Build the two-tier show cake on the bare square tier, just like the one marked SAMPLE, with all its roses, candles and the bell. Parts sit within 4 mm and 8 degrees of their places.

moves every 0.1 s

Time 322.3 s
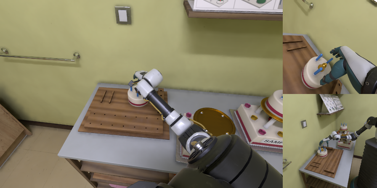C544 R497635410489596527464471589096t515488623i521605624m504606625r487603622l472596607e550617308 E459544

Rl500508496
hold
hold
hold
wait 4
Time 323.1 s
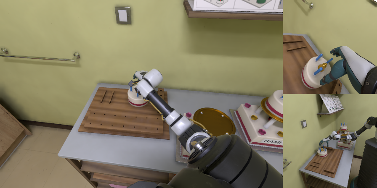C544 R497635410489596527464471589096t515488623i521605624m504606625r488607622l472604602e550617308 E459544

R500505499
R500513499
R500522499
R500527499
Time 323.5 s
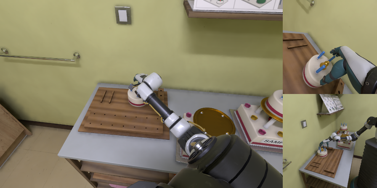C544 R497640410489596527464471589096t515488623i521605624m504606625r488607622l472604602e549619307 E459544

R500531499
R500531498
R500524498
R499517498
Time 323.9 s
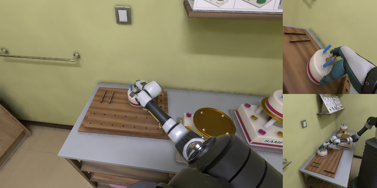C544 R497654410489596527464471589096t515488623i521605624m504606625r488607622l472604602e547622303 E459544

R499510499
R499507499
hold
hold
